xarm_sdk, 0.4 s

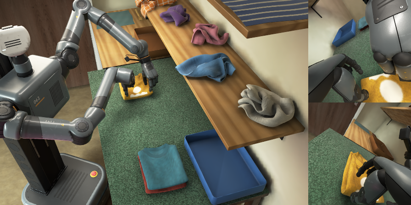R 329 353 66, -2 6 -100, -31 95 6, 27, tips 17 16 124, 26 76 125, 6 44 75, -13 40 67. L 425 428 64, -4 1 -100, -82 57 4, 27, tips 17 -17 124, 26 -76 125, 6 -44 75, -13 -40 67. Base. Camera 889 -702 1070, -26 68 -68, 94 34 -2
right.set_servo_cartesian([329.1, 353.5, 66.2, 176.4, -0.2, -161.8])
right.set_gripper_position(235)
right.move_thumb(16.9, 16.5, 123.6)
right.move_index(26.2, 75.6, 124.7)
right.move_middle(5.6, 43.6, 74.8)
right.move_ring(-13.1, 39.9, 66.8)
left.set_servo_cartesian([425.5, 427.9, 64.2, 177.8, -0.5, -124.6])
left.set_gripper_position(235)
left.move_thumb(16.6, -16.8, 123.8)
left.move_index(26.2, -75.9, 125.4)
left.move_middle(5.6, -43.9, 75.2)
left.move_ring(-13.1, -40.3, 66.9)
base.move(0.0, 0.0, 0.0)

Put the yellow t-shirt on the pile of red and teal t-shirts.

right.set_servo_cartesian([329.1, 355.8, 45.9, 176.5, -0.2, -161.8])
right.set_gripper_position(238)
right.move_thumb(16.1, 17.0, 123.6)
right.move_index(25.9, 75.7, 124.6)
right.move_middle(5.6, 43.3, 75.0)
right.move_ring(-13.2, 39.9, 66.9)
left.set_servo_cartesian([429.0, 428.8, 45.0, 177.8, -0.5, -124.6])
left.set_gripper_position(237)
left.move_thumb(16.6, -16.5, 123.8)
left.move_index(25.9, -75.9, 125.4)
left.move_middle(5.6, -43.4, 75.0)
left.move_ring(-13.2, -40.3, 67.0)
